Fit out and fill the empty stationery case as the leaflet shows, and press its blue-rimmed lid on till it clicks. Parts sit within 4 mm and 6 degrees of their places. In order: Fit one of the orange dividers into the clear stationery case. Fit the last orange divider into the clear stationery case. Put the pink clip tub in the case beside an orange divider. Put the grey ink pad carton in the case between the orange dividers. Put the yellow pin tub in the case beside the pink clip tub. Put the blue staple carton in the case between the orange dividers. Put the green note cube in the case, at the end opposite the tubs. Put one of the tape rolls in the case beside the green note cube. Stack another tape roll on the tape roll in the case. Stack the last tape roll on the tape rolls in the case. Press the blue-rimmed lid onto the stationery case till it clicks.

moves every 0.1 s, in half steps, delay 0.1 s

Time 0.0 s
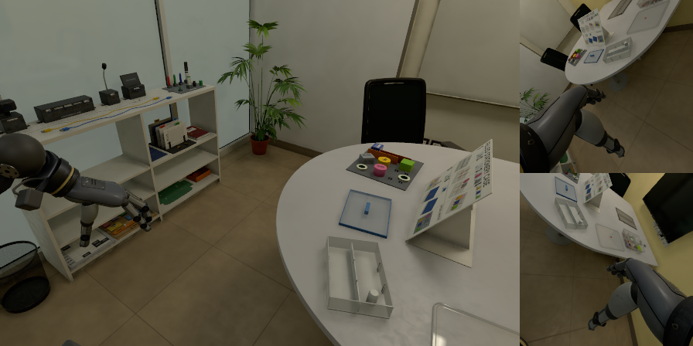C531 R489602270500600500589500545096t515488623i521606624m504606625r487607622l472604602e480577182 L422607365500600500411500455096t515512623i521394624m504394625r487393622l472396602e329596359

hold
B501500503
B504500510
B508500520
B511500531
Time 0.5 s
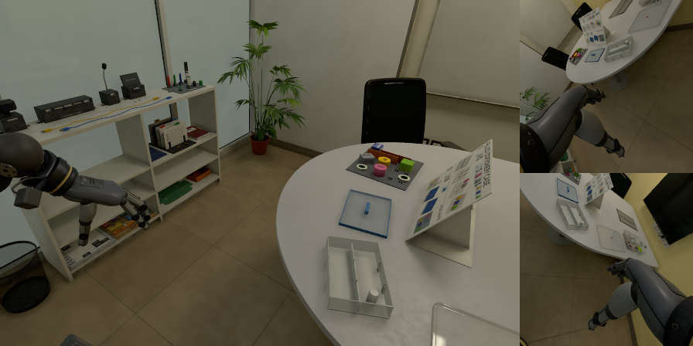C531 R490601274500600500588500548096t515488623i521606624m504606625r487607622l472604602e483577186 L420607367500600500412500452096t515512623i521394624m504394625r487393622l472396602e327596359

R501502504 L501502504 B514501541
B518501549
R499500504 L498500501 B521501555
B523501562
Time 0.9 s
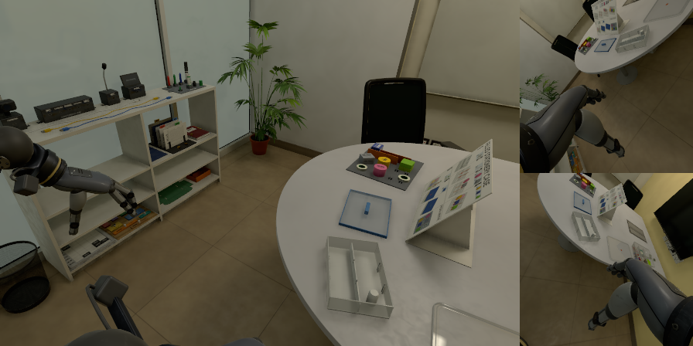C531 R490602296500600500580500560096t515488623i521606624m504606625r487607622l472604602e496577208 L408607378500600500420500440096t515512623i521394624m504394625r487393622l472396602e317596356

B525502569
L498500501 B527502573
B529502575
B529502577
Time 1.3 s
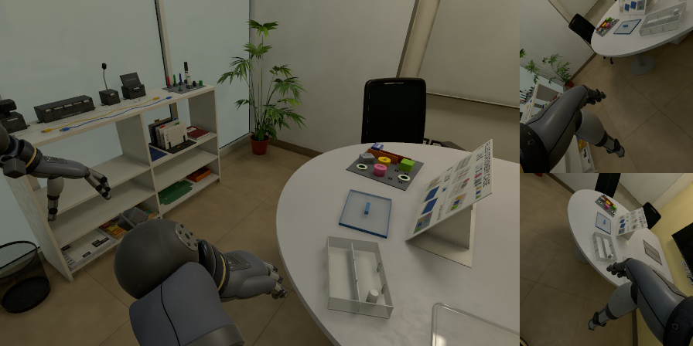C531 R485602329500600500565500576096t515488623i521606624m504606625r487607622l472604602e510577244 L386607390500600500435500424096t515512623i521394624m504394625r487393622l472396602e303596349

B529502579
R498498499 B529502578
B528502575
B527502572
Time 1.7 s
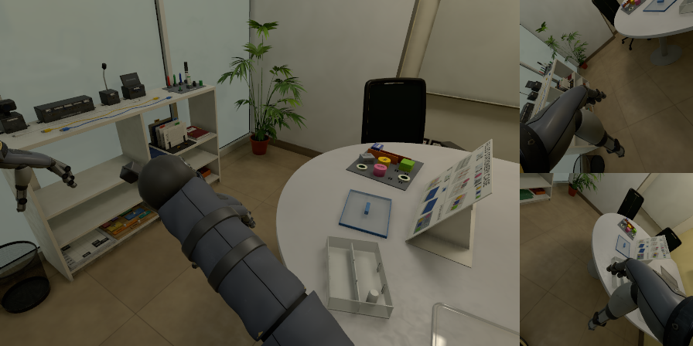C531 R471602362500600500545500589096t515488623i521606624m504606625r487607622l472604602e516577286 L361607398500600500455500411096t515512623i521394624m504394625r487393622l472396602e290596338

B525502568
B523502562
R501500498 L501500498 B521501554
B518501546
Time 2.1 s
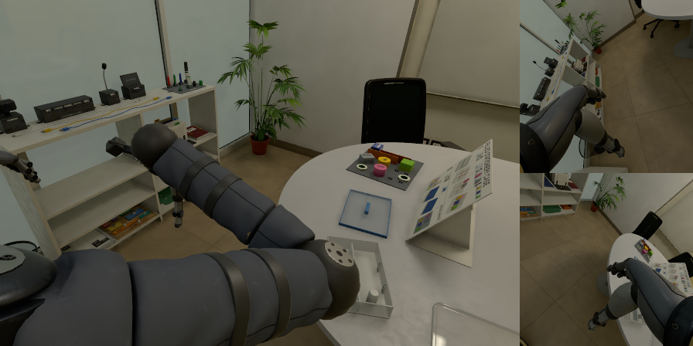C531 R455602387500600500527500596096t515488623i521606624m504606625r487607622l472604602e514577320 L340607400500600500473500404096t515512623i521394624m504394625r487393622l472396602e282596327

B514501539
L502498499 B511501531
R501498496 B507501520
B504501510
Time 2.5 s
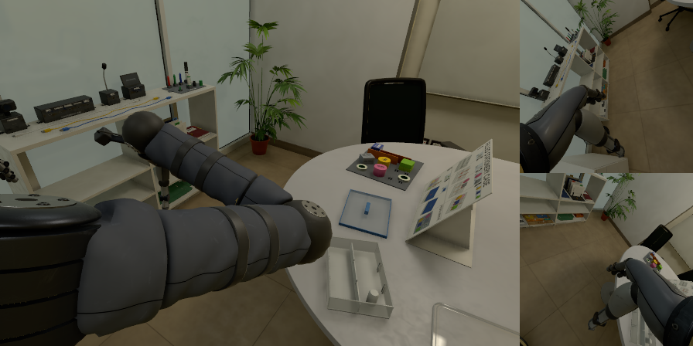C531 R445602397500600500517500599096t515488623i521606624m504606625r487607622l472604602e510577337 L329607400500600500483500401096t515512623i521394624m504394625r487393622l472396602e278596321

R503498497 L502498499 B503501503
B506501500
B512501500
B519501499
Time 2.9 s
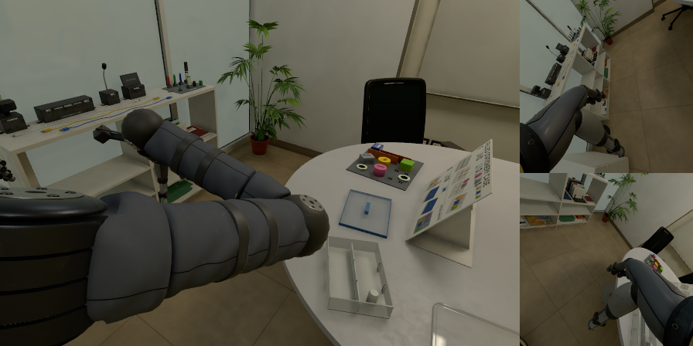C531 R445601398500600500517500599096t515488623i521606624m504606625r487607622l472604602e510577339 L329607401500600500483500401096t515512623i521394624m504394625r487393622l472396602e278596322

R500504506 B525501498
B530500496
B536500495
L502500501 B542500497
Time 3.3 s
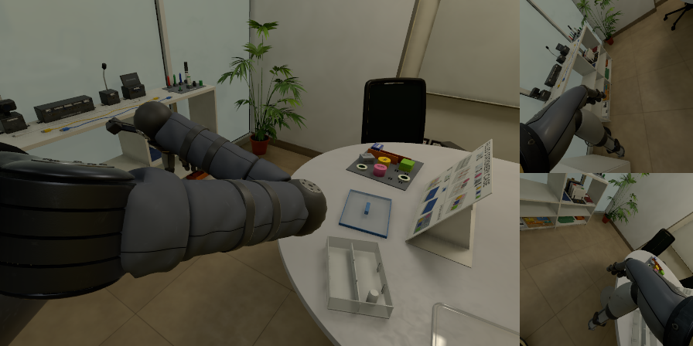C531 R447601413500600500516500599096t515488623i521606624m504606625r487607622l472604602e512577353 L331607415500600500484500401096t515512623i521394624m504394625r487393622l472396602e281596336

B547500498
B551500498
B555500498
B559500498
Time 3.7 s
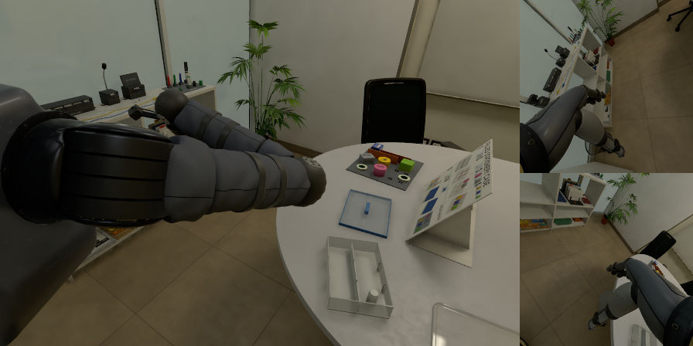C531 R450602435500600500516500599096t515488623i521606624m504606625r487607622l472604602e516577376 L334607437500600500484500401096t515512623i521394624m504394625r487393622l472396602e284596358

B563500498
B565499498
B568499498
B570499500
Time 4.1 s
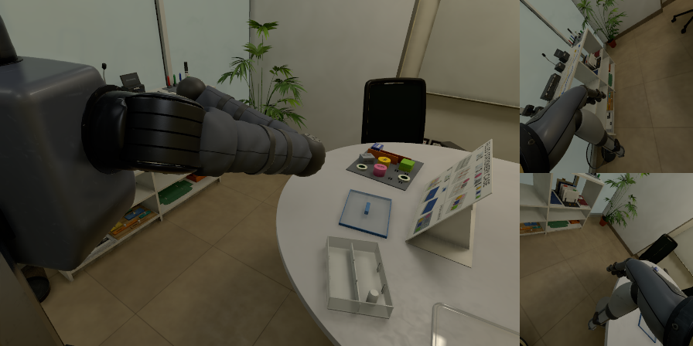C531 R455602463500600500516500599096t515488623i521606624m504606625r487607622l472604602e521577404 L339607466500600500484500401096t515512623i521394624m504394625r487393622l472396602e289596387

B571500501
B571500501
B572499500
B572499500
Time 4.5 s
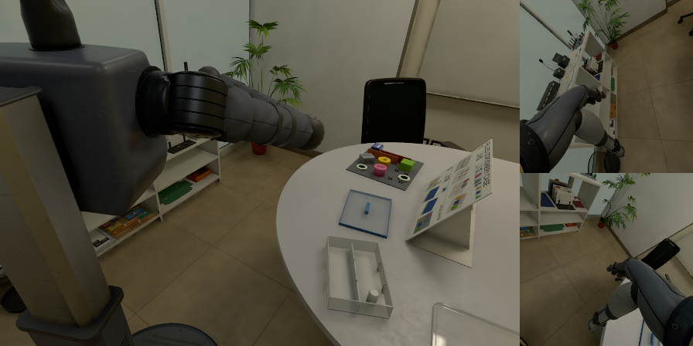C531 R460602491500600500516500599096t515488623i521606624m504606625r487607622l472604602e525577427 L344607493500600500484500401096t515512623i521394624m504394625r487393622l472396602e293596410

B571500502
B569500503
B567500501
B565500501
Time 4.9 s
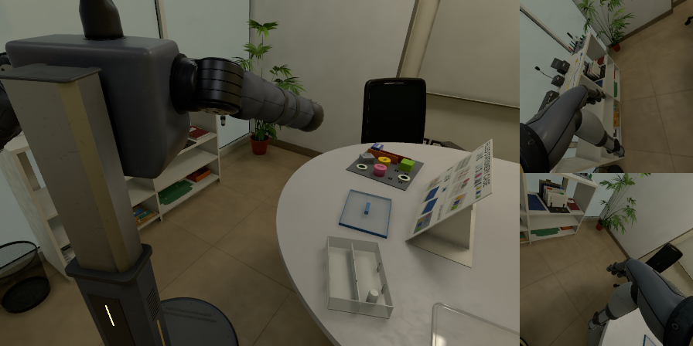C531 R465602526500600500516500599096t515488623i521606624m504606625r487607622l472604602e531577466 L349607527500600500484500401096t515512623i521394624m504394625r487393622l472396602e299596448

B562500501
B559500501
B555500500
B550500500
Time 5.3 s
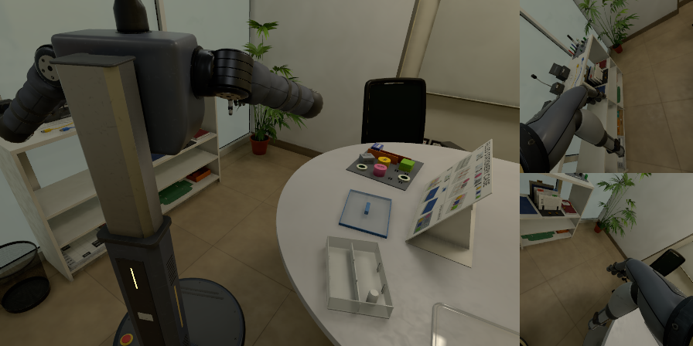C531 R469602552500600500516500599096t515488623i521606624m504606625r487607622l472604602e535577492 L353607553500600500484500401096t515512623i521394624m504394625r487393622l472396602e303596474

B545500500
B541500501
B536500501
B530500500
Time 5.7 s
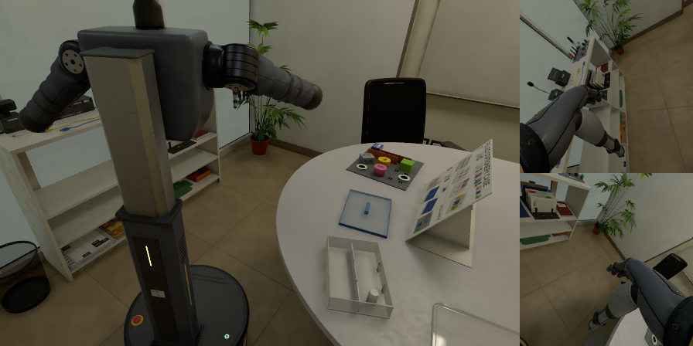C531 R472602570500600500516500599096t515488623i521606624m504606625r487607622l472604602e538577511 L356607571500600500484500401096t515512623i521394624m504394625r487393622l472396602e306596492

B523500500
B517500500
B512500501
hold
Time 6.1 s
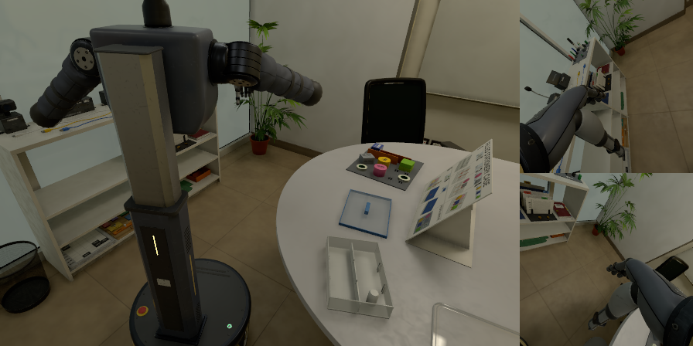C531 R473602578500600500516500599096t515488623i521606624m504606625r487607622l472604602e539577519 L357607580500600500484500401096t515512623i521394624m504394625r487393622l472396602e308596500

B502500499
B501500495
B502500489
B503500483
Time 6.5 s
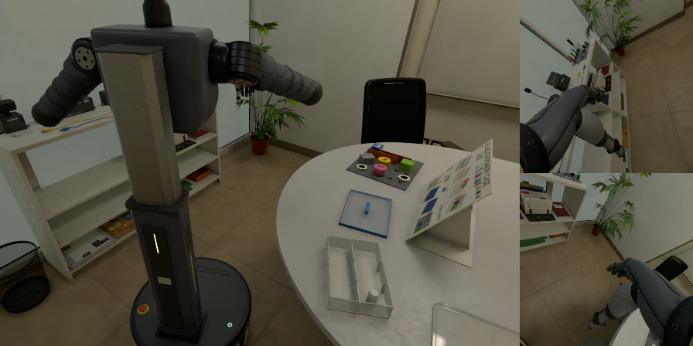C531 R474601578500600500517500599096t515488623i521606624m504606625r487607622l472604602e540577519 L358607581500600500483500401096t515512623i521394624m504394625r487393622l472396602e308596502

B505500478
R502500501 B506500473
L502500501 B507500468
B508500463
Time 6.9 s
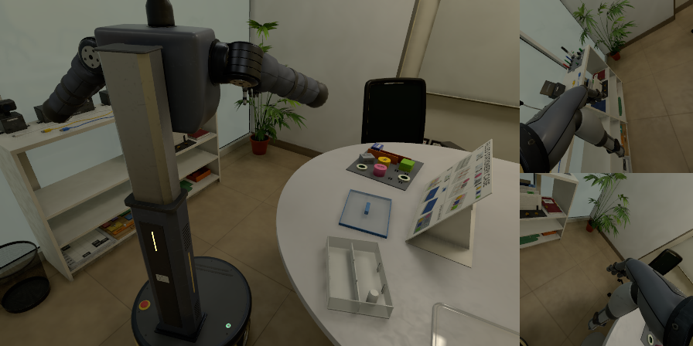C531 R485602576500600500525500597096t515488623i521606624m504606625r487607622l472604602e545577511 L370607588500600500475500403096t515512623i521394624m504394625r487393622l472396602e313596514

B509499458
L502500501 B510499454
B510499450
R502500499 L502500501 B511499447
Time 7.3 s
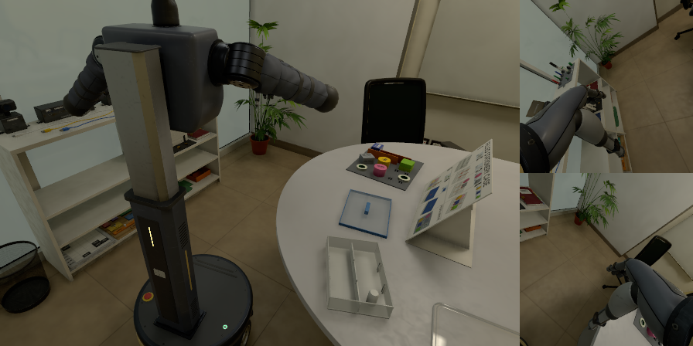C531 R499601571500600500537500593096t515488623i521606624m504606625r487607622l472604602e550577501 L386607598500600500463500407096t515512623i521394624m504394625r487393622l472396602e319596529

B512499442
B514499438
B514499435
R502502501 B515499432
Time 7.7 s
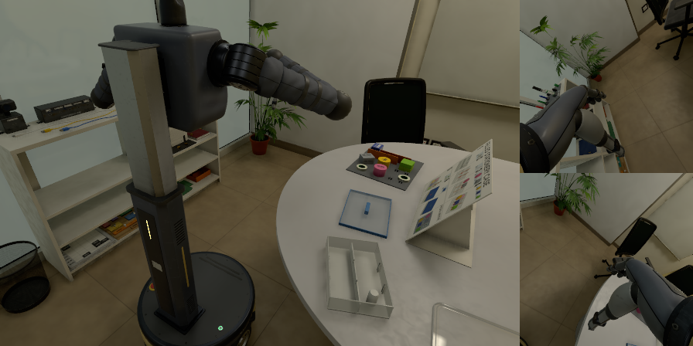C531 R522601559500600500555500583096t515488623i521606624m504606625r487607622l472604602e558577478 L417607609500600500445500417096t515512623i521394624m504394625r487393622l472396602e339596557

B515499429
B516499426
B516498423
L502498499 B517498421
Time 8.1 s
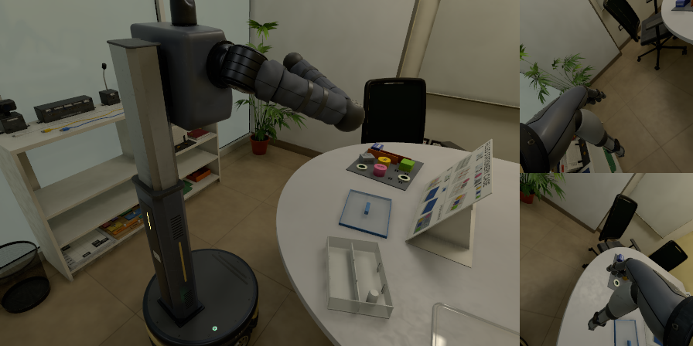C531 R544602541500600500573500569096t515488623i521606624m504606625r487607622l472604602e560577453 L453607613500600500427500431096t515512623i521394624m504394625r487393622l472396602e365596581

B517498421
B517498420
B517498418
B518498417
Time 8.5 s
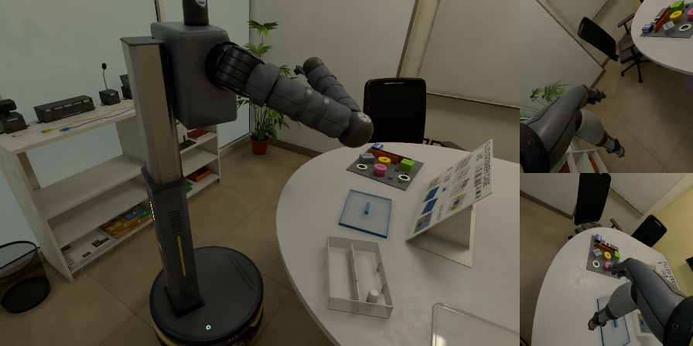C531 R562602515500600500588500548096t515488623i521606624m504606625r487607622l472604602e555577427 L493607608500600500412500452096t515512623i521394624m504394625r487393622l472396602e400596599

B518498417
R501500498 B518498416
B518498416
B518498417
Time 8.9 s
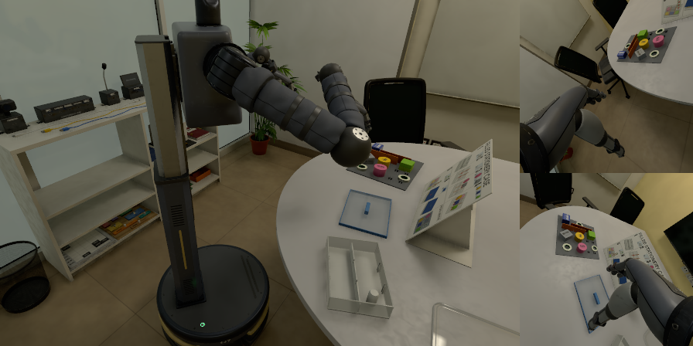C531 R574602485500600500597500524096t515488623i521606624m504606625r487607622l472604602e544577401 L531607593500600500403500476096t515512623i521394624m504394625r487393622l472396602e439596608

B517498418
B517498419
B517498420
B517498422
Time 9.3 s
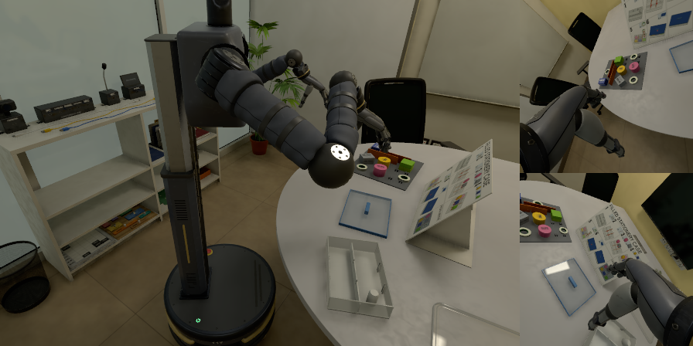C531 R577602454500600500600500498096t515488623i521606624m504606625r487607622l472604602e528577380 L563607569500600500400500502096t515512623i521394624m504394625r487393622l472396602e478596607

L500500500 B516498424
B515498427
B515498429
B514498432
